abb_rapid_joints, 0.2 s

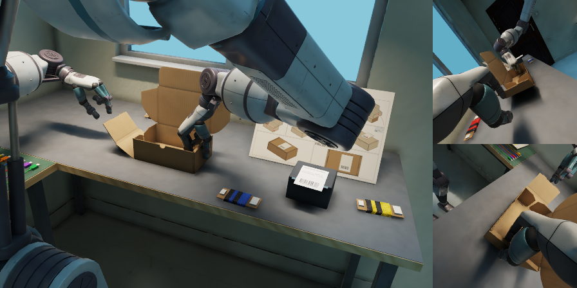R joints 54 34 -69 92 66 -71 -44, 589 -79 40, 6 -32 -95, -7 95 -32, 0, tips 23 43 153, 25 72 155, 9 56 79. L joints 32 38 -15 69 103 -85 -88, 641 327 106, 5 -44 -90, -10 89 -44, 21, tips 21 -29 153, 23 -87 154, 9 -54 93. Torso joints 568. Base. Camera -349 -413 575, 86 26 -44, 31 -95 5
T_ROB_R: MoveAbsJ [53.9,33.6,-69.2,91.7,66.4,-70.8,-44.4], vmax, fine, tool0;
T_ROB_R: g_MoveTo 0.3;
T_ROB_R: Set_thumb [23.0,43.0,152.9];
T_ROB_R: Set_index [24.7,71.7,154.8];
T_ROB_R: Set_middle [8.6,55.7,78.7];
T_ROB_L: MoveAbsJ [31.9,37.7,-15.2,69.3,103.5,-84.9,-88.2], vmax, fine, tool0;
T_ROB_L: g_MoveTo 21.3;
T_ROB_L: Set_thumb [21.1,-28.8,153.0];
T_ROB_L: Set_index [22.6,-86.9,154.5];
T_ROB_L: Set_middle [8.6,-54.2,92.9];
Set_torso [567.5];
Set_base [0.0,0.0,0.0];

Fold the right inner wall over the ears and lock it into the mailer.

T_ROB_R: MoveAbsJ [54.0,33.6,-69.3,91.7,66.4,-71.1,-44.3], vmax, fine, tool0;
T_ROB_R: g_MoveTo 0.0;
T_ROB_R: Set_thumb [23.2,43.2,152.5];
T_ROB_R: Set_index [25.2,71.4,154.4];
T_ROB_R: Set_middle [8.6,55.8,78.7];
T_ROB_L: MoveAbsJ [28.9,38.4,-13.9,73.1,103.6,-82.9,-87.0], vmax, fine, tool0;
T_ROB_L: g_MoveTo 21.4;
T_ROB_L: Set_thumb [20.9,-29.0,153.3];
T_ROB_L: Set_index [21.8,-87.0,154.7];
T_ROB_L: Set_middle [8.6,-54.7,92.9];
Set_base [-0.1,-0.1,0.0];
